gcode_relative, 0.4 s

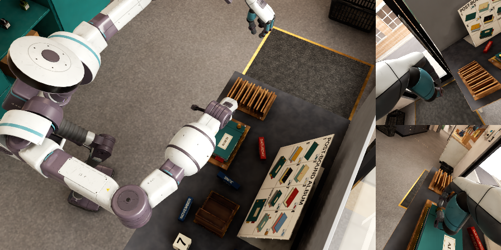R 760 163 909, -1 0 -100, 32 95 0, 2, tips 21 41 134, 28 72 136, 9 55 79. L 819 476 1123, -1 -1 -100, -97 26 0, 2, tips 21 -41 153, 24 -74 155, 9 -54 92. Base. Camera 845 -683 2372, -14 47 -87, 97 25 -1

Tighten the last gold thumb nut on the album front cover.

T1 G91 G1 X-0.4 Y0.5 Z-0.1 A-0.1 B0.1 C2.5 S3.1
T1 M100 (thumb) -6.4 -19.2 9.9
T1 M100 (index) -1.5 18.4 10.7
T1 M100 (middle) 0.0 -1.7 0.7
T2 G91 G1 X0.0 Y0.0 Z0.0 A0.0 B0.0 C0.0 S2.5
